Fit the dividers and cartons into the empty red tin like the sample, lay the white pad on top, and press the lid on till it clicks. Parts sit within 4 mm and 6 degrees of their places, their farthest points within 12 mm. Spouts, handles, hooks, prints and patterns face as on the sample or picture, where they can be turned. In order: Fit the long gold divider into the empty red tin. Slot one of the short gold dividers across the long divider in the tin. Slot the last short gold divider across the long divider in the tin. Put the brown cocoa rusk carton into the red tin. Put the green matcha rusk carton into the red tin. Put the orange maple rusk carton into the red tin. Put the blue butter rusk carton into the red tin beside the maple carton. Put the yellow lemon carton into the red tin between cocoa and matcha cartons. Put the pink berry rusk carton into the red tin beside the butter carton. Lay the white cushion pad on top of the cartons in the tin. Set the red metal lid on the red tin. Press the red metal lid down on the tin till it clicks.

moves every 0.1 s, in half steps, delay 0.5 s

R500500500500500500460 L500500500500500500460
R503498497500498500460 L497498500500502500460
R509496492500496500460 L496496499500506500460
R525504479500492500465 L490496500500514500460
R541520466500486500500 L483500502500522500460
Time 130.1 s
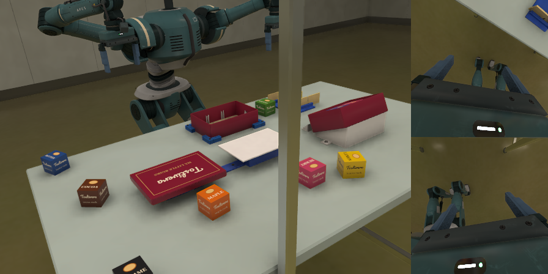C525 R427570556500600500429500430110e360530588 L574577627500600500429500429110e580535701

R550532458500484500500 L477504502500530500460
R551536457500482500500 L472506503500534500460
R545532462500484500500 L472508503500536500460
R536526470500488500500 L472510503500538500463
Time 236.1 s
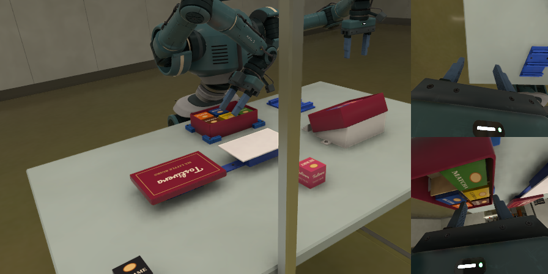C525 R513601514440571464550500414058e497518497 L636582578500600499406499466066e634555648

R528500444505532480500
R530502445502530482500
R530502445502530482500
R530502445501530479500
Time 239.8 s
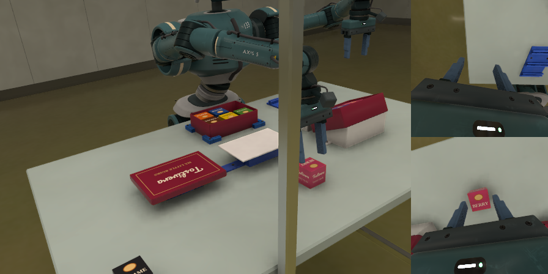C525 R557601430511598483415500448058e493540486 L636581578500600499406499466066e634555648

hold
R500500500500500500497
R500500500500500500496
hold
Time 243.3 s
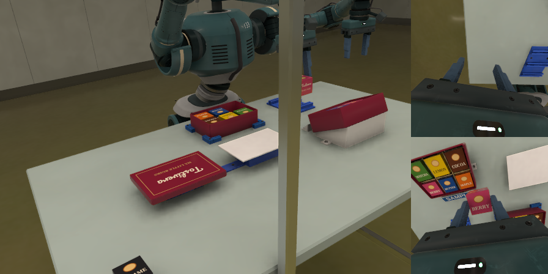C525 R566575502511598482414500449049e487506503 L636582578500600500406499466066e634555648

R515506607e540488554
R514514605e542494555
R512528591e542500549
R510542574e541506540
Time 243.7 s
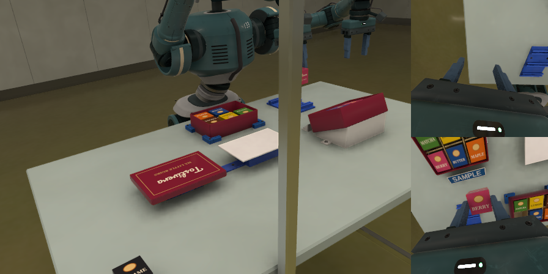C525 R569575523510598482414500449049e494501512 L636581578500600500406499466066e634555648

R507548547e533510527
R504546525e524510515
R501534509e514508507
R499522502
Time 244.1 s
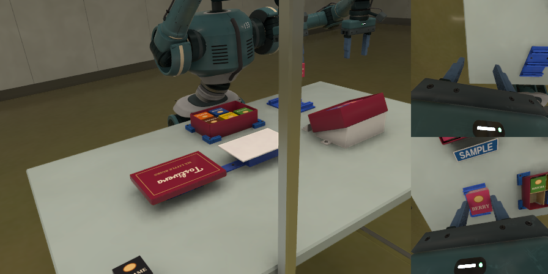C525 R572577548510598482414500449049e503499524 L636582578500600500406499466066e634555648

hold
R501504498
hold
R500500500
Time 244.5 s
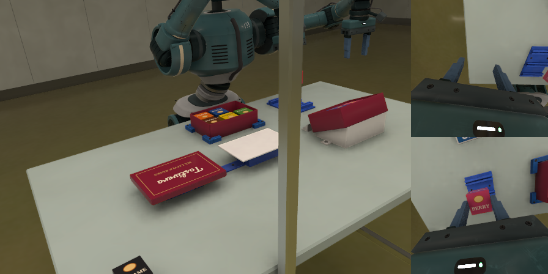C525 R574586557510598482414500449049e511500530 L636581578500600499406499466066e634555648

hold
B500497500
B499493500
B498488500
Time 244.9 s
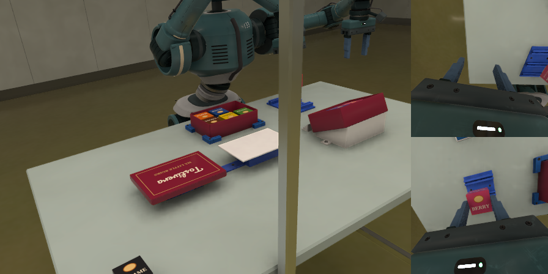C525 R574589557510598482414500449049e512501531 L636581578500600500406499466066e634555648

B497483500
B496478501
B496473501
B496470500
B495467500
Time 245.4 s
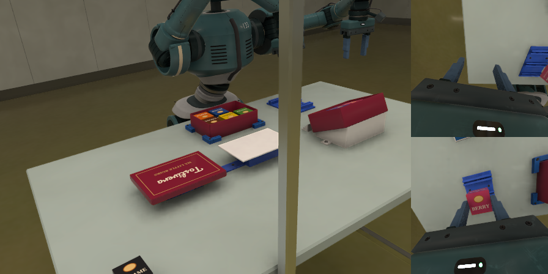C525 R572589556510598482414500449049e511501530 L635582577499600499406499466066e633555647

B495465501
B494464501
B494463501
B494463500
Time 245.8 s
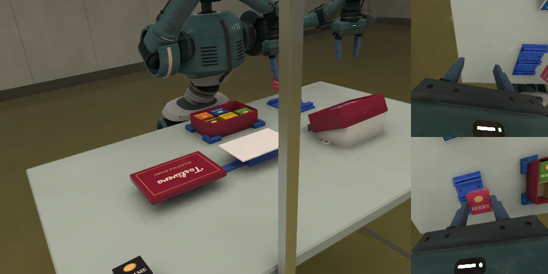C525 R563589553510598482414500449049e502501527 L625582574499600499406499466066e625555644

B495463501
B495464501
B495467501
B495469500
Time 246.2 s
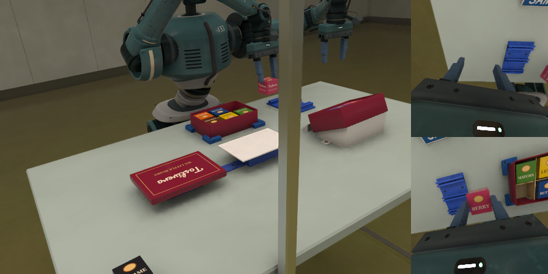C525 R550589548510598482414500449049e489501521 L613581569500600499406499466066e611555639

B496473500
B496476500
B497481500
B498486500
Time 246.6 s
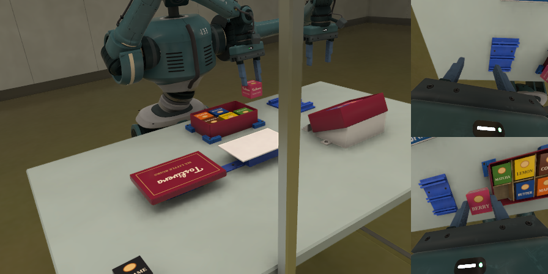C525 R534589541510598483414500449049e474501515 L597581562500600500406499465066e596555633

B499491501
B499495501
hold
hold
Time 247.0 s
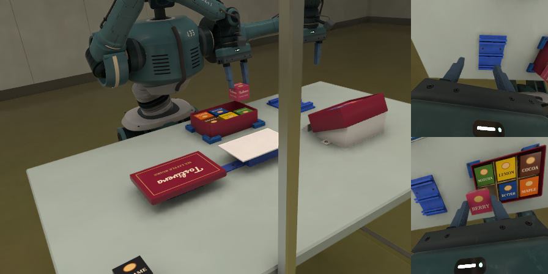C525 R523589537511598483414500449049e463501510 L586581558500600500406500465066e585555628

hold
hold
hold
R495520496
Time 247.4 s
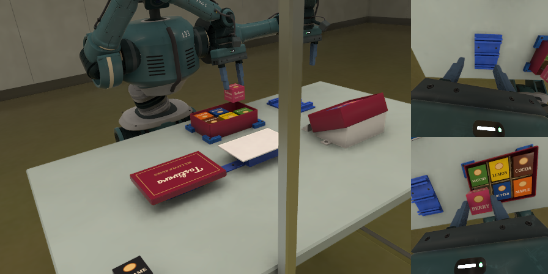C525 R520589535511598483414500448049e459501509 L583581557500600500406500465066e580555627

R489538494500502500500
R491540495
R497530497
R499522497
R498518495
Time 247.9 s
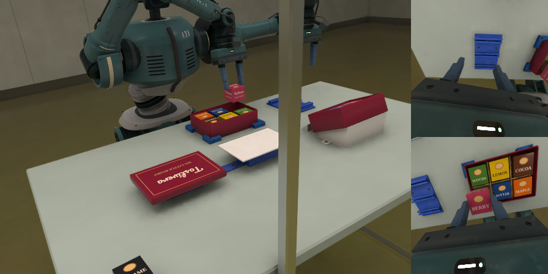C525 R520589535510598483414500448049e459501509 L583581557500600499406499465066e580555627

R499518497
R501518503
R501520504
R501520504
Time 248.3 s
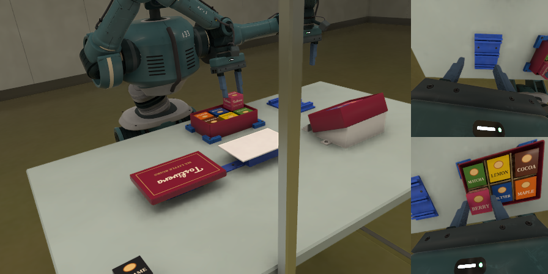C525 R519596534510598482414500449049e461503508 L583581557500600499406499465066e580555627

R501514503e510514491
R501506503500500500508e505514485
hold
hold
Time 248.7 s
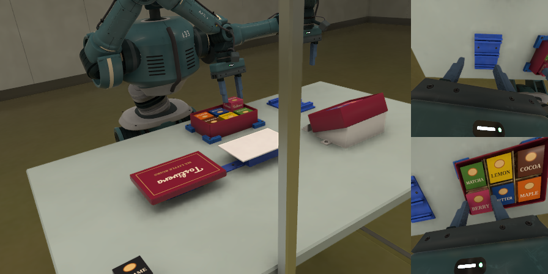C525 R519600534510598482414500449049e462504509 L583581557500600499406499465066e580555627

hold
hold
hold
R499492491500500500460 L497496490500500500460
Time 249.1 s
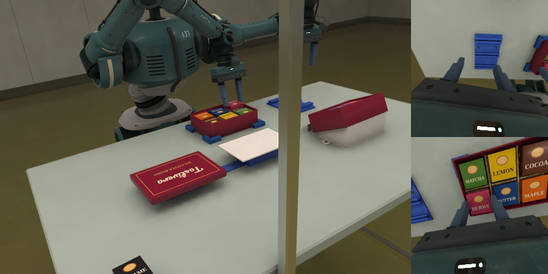C525 R519603535510598482414500449053e464507507 L583582557500600500406499465066e580555627

R497486480502500501460 L491494478500498500460
R494486453504500501460 L481500453500496500460
R490488428503500503463 L474510431500496500460
R487492406505500504500 L468518412500494500465
R484496398507500505500 L463522404500492500500
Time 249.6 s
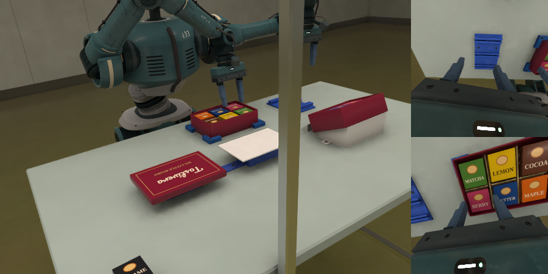C525 R519603535510598482414500449057e464507507 L583581557500600499406499465065e580555627

R483498394505500504500e452514434 L459524400500492500500
R484498392505500504500e451516442 L461526401500494500500
R484498392505500504500e452520444 L463526402498494499500e502486405
R484500392505500504500e455526448 L461526401497492501500
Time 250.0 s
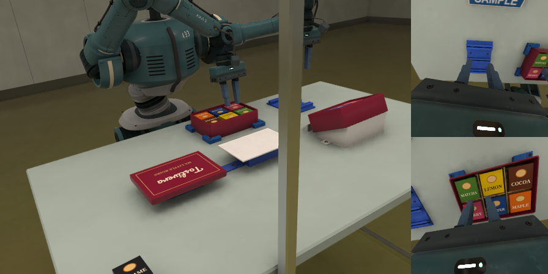C525 R517600523509598485414500449023e459507500 L579582545500600500407500463029e584552618

R483498394505500504500e459528453 L461524401497492501500
R482500396505500504500e464530459 L461526401500492500500
R483500394505500504500e468530465 L463524402500494500500
R484498396505500504500e475530470 L463524404498494499500
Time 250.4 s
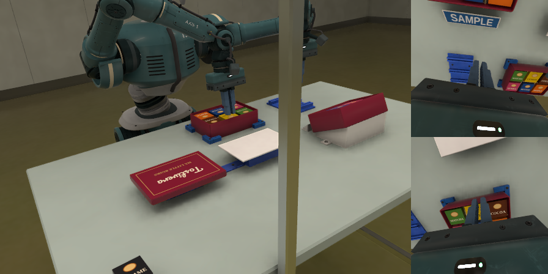C525 R514599501506599490414500449007e449510485 L570587524500600500409500458006e587549598

R485498405505500504500e482530474 L466524411498494499500
R486502416505500504500e489528479 L469522421498494499500
R489504430503500503500e495524485 L476520436498494499500
R492502446502500501500e500518489 L482516449
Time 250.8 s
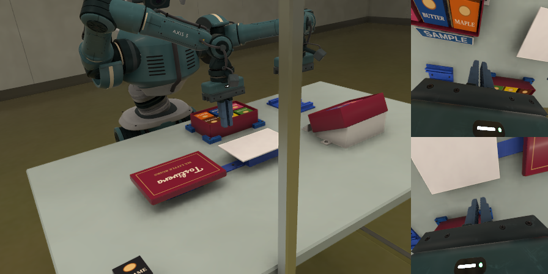C525 R510599478504600494414500449007e440516475 L562593503499600500412500453006e585548576

R495504466502500501500 L488512468
R499506480 L493510483
L498506493499498502500
R501500498
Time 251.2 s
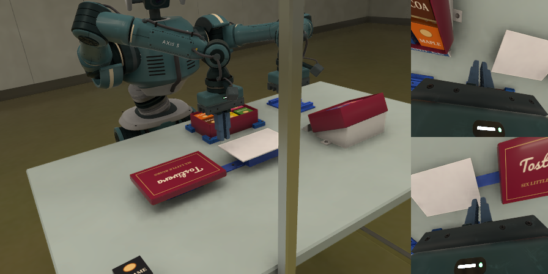C525 R507599458501600499414500449007e436523469 L555598484500600500414500449006e578549558

L500498500500500500500
hold
R502502501 L500502500
R504512501 L497512501
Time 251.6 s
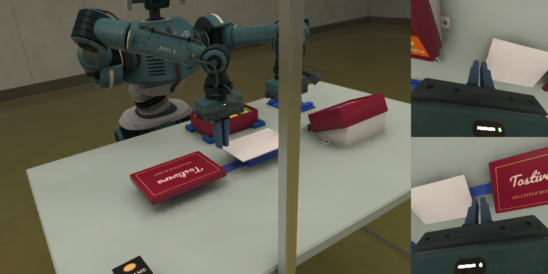C525 R506600452501600500414500449007e435526467 L553600478500600500415500448006e574550550

R508524503500502500500 L497524501
R506534502 L497534501
R504536501 L498538499
R505526504 L495526496
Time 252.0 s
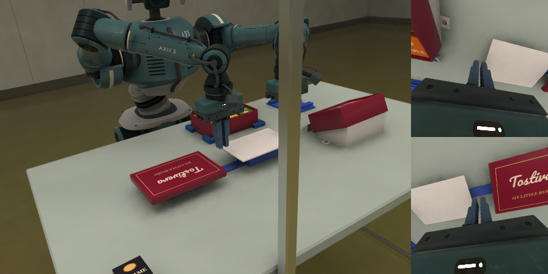C525 R506600451501600500414500449007e435526467 L553600478500600500415499447006e574550550

R509512505 L491510495
R509502505 L491500495
R509498505 L489500494
hold
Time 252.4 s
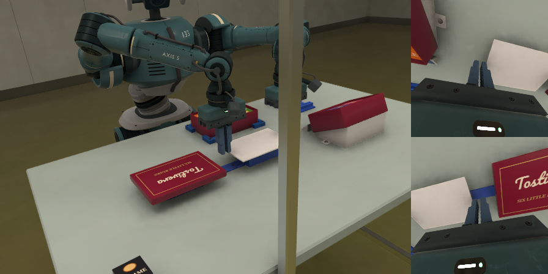C525 R508604452501600500414500450007e437529467 L552605478500600500415499447006e574552550

R504500501
hold
hold
hold
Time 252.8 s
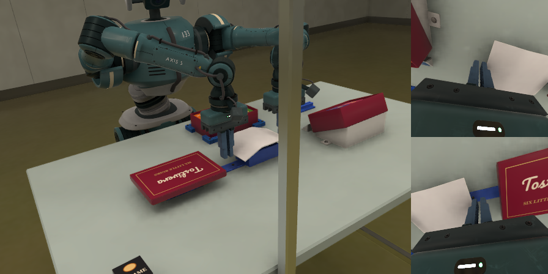C525 R509608453500600500414500450007e439531466 L551608477500600500415500447006e573554549

R500490500 L500488500
R499476502 L499476502
R496456511e492470510 L497458509
R491446524 L491448524
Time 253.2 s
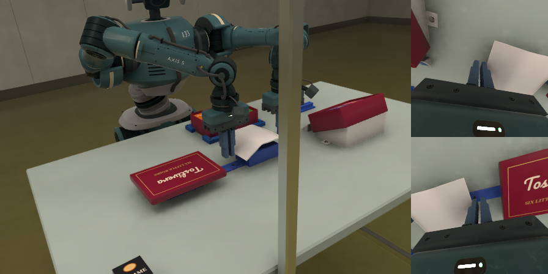C525 R510608453500600500414500450007e439531467 L550608477500600500415500447006e573554549

R481460553 L480458555
R473482582 L473482582e533488556
R468496595 L468496595e533488563
R467500597e481464517 L467500598
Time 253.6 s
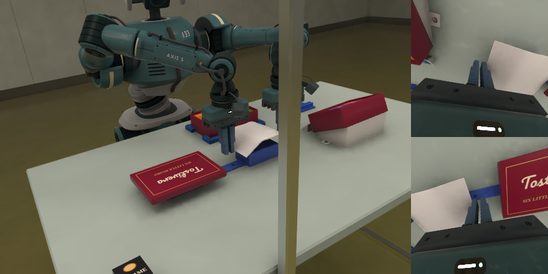C525 R510604453501600500414500450007e439530467 L550605477500600500415500447006e573553549

R467500597e487466519 L465502598
R469500597e491466518 L465500598
R470500595e495470519 L465500596
R469500593e499470521 L468502595
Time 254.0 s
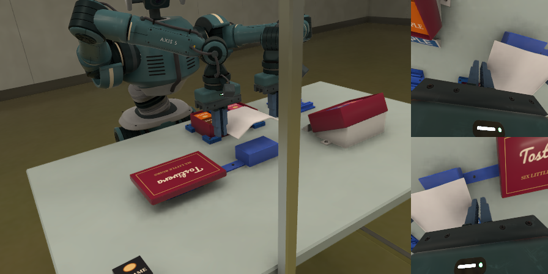C525 R505597466501600499414500449007e434522469 L546598490500600499415500447006e577549556

R471500585e503474522 L471502587
R475500576e507478522 L473502575
R481506559e508484518 L478506560
R484512543 L484512543
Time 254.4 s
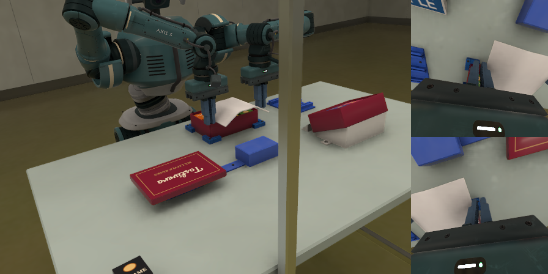C525 R498598487500600499414500450007e431514473 L538598511500600499415499447006e583548569

R493514525 L489514524
R498512510 L494514511
R499508502
R499504502
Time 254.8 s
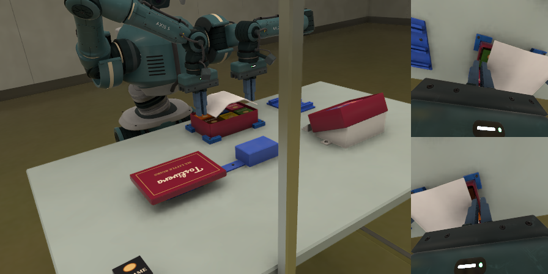C525 R492598504500600499414500450007e432508478 L532598528500600499415500447006e586548580

L500500500
hold
R501502498 L500502500
R500506500 L501508498
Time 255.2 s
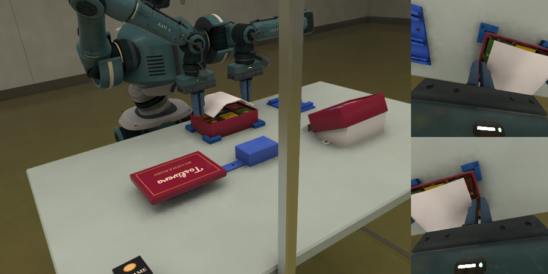C525 R490601509500600499414500450007e434507480 L530601533500600500415500447006e586549583

R498512499 L501512498500502500500
R494510498 L504508501
R493504495 L507504505
R491500495 L507502505
R491500495 L507500505
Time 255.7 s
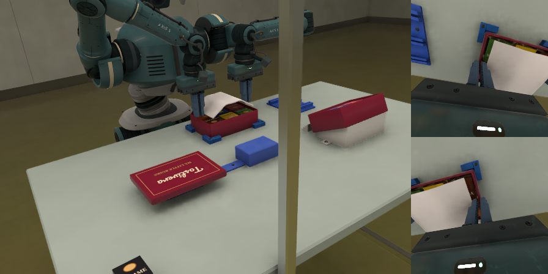C525 R490601509500600499414500450007e434507480 L530601533500600500415500447006e586549583

R493500495 L507500505
R495500496 L507500505
hold
R498500499
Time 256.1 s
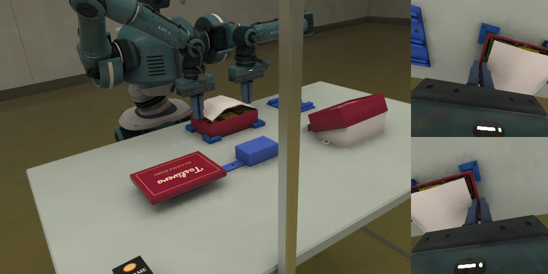C525 R489603509500600499414500450007e434508479 L531603533500600500415500448006e587550584

hold
hold
R496494492 L499494491
R492488480 L494488481
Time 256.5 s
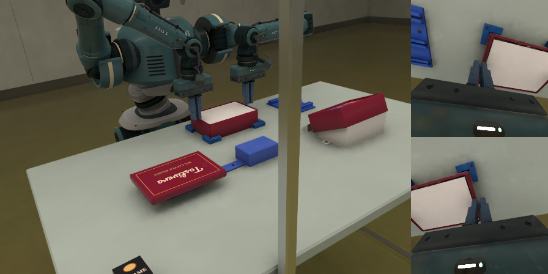C525 R488603508500600499414500450007e432508479 L533603534500600500415500448006e587551586

R482488455 L485486459
R473490433e442508479 L478490437
R465494413e430514475 L471494415
R463496404e426520475 L466496405
R459500400e427530474 L466498400
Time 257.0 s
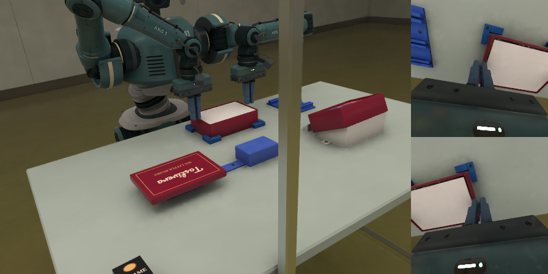C525 R488603508500600499414500450007e431508478 L533603534500600500415500448006e587551586

R459500400e426546469 L466500400
R459500400e429558468 L465500402
R459500400e437556475 L467500403
R460500398499502502500e446546485 L468500401
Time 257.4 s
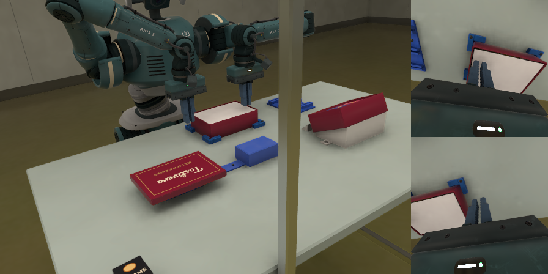C525 R482600494500600500414500450007e420510474 L529600521500600500415500448006e584549572

R459500400e453548487 L466500400
R459500400 L466500400
R459500400 L466498400
R461500401 L468500401
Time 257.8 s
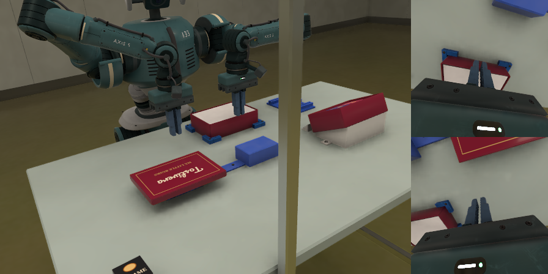C525 R474600473501600500414501449007e404519468 L521600500500600500415500448006e575548552

R461500403 L469500404
R463500408 L471502411
R467502420e504510495 L474502420
R476502436e508504496 L481502436
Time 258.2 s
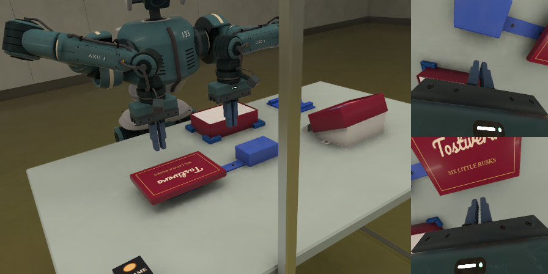C525 R466600454500600500413500450007e393529465 L515600481500600500415500448006e562548537

R482504451 L486504450
R488506468 L493506468
R493506483 L494506481
R498504493
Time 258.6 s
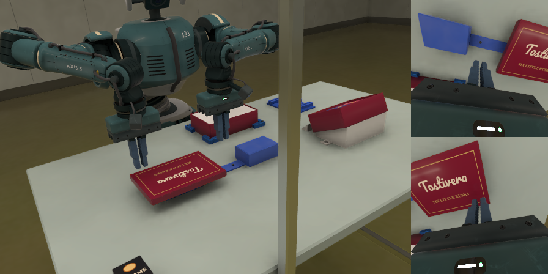C525 R457600431500600500413501450007e391534464 L507600459500600501415500448006e543549524

hold
hold
hold
R508510503 L501512503
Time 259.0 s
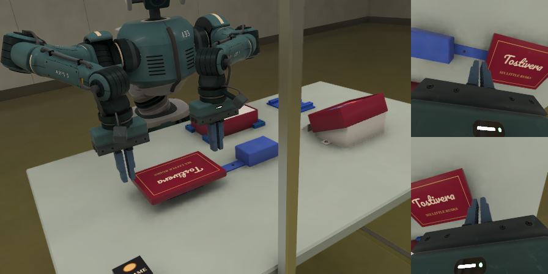C525 R453600420501600500413500450007e392535463 L503600448500600500415500448006e528551519

R512522507500498500500 L502526507
R511534504 L502538507500498500500
R508538503e503526492 L499538502
R505526504e500524494 L494526498
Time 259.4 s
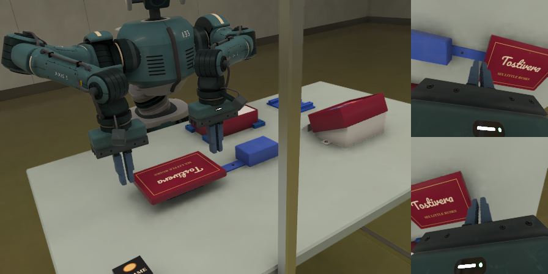C525 R452601419500600500413500450007e393535462 L503601447500600500415500448006e527551518

R509512505 L491512495
R511502506 L489502494
R512502507 L489502494
L488502493
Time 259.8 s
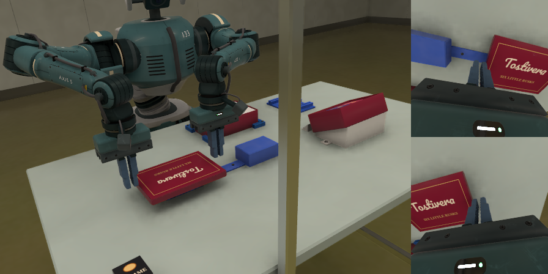C525 R454605419500600500414500449007e394537462 L503606448500600499415500448006e529553519

hold
hold
R512492507 L489492496
R512478509 L489478496
